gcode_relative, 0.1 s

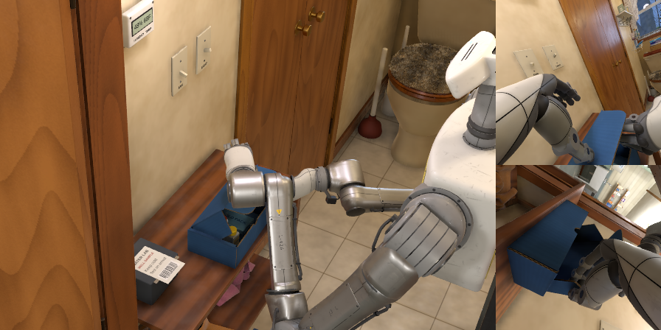R 570 -121 118, 99 -3 -13, 4 100 4, 3, tips 16 35 134, 26 53 134, 7 55 135, -12 56 131. L 566 -36 217, 15 -52 -84, -62 60 -49, 89, tips 10 1 134, 25 -104 135, 7 -104 135, -11 -104 131. Base. Camera -70 1306 1426, 33 -71 -62, -88 -46 5

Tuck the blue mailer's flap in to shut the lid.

T1 G91 G1 X-9.2 Y-0.4 Z0.8 A0.0 B0.0 C0.0 S18.5
T1 M100 (thumb) -0.6 -3.0 0.0
T1 M100 (index) 0.5 6.5 0.5
T1 M100 (middle) 0.0 4.9 0.0
T1 M100 (ring) 0.0 4.3 0.0
T2 G91 G1 X0.0 Y0.0 Z0.0 A0.0 B0.0 C0.0 S89.6
